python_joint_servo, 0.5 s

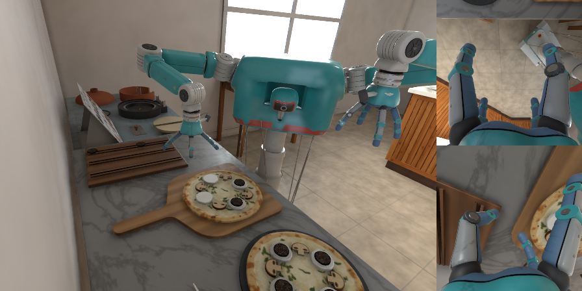R joints 74 79 -79 125 88 -76 41, 371 -309 944, 0 0 -100, 94 35 0, 50, tips 0 -32 124, 96 0 108, 0 31 123, -96 0 108. L joints 98 63 -71 103 -70 97 -27, 435 216 1137, 0 0 -100, 0 -100 0, 126, tips 0 73 123, 73 0 123, 0 -73 123, -73 0 123. Torso joints 467. Base. Camera 1115 -53 1375, -87 -18 -46, -23 97 6
right.servo_j([1.283, 1.373, -1.385, 2.178, 1.540, -1.318, 0.718])
right.gripper.move(0.050)
right.move_thumb(0.000, -0.032, 0.124)
right.move_index(0.096, 0.000, 0.108)
right.move_middle(0.000, 0.031, 0.123)
right.move_ring(-0.096, 0.000, 0.108)
left.servo_j([1.714, 1.094, -1.232, 1.793, -1.229, 1.701, -0.474])
left.gripper.move(0.126)
left.move_thumb(0.000, 0.073, 0.123)
left.move_index(0.073, 0.000, 0.123)
left.move_middle(0.000, -0.073, 0.123)
left.move_ring(-0.073, 0.000, 0.123)
torso.move(0.467)
base.move(0.000, 0.000, 0.000)

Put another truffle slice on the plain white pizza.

right.servo_j([1.138, 1.754, -1.384, 2.194, 1.605, -1.192, 0.332])
right.move_index(0.096, 0.000, 0.109)
right.move_middle(0.000, 0.032, 0.123)
right.move_ring(-0.095, 0.000, 0.109)
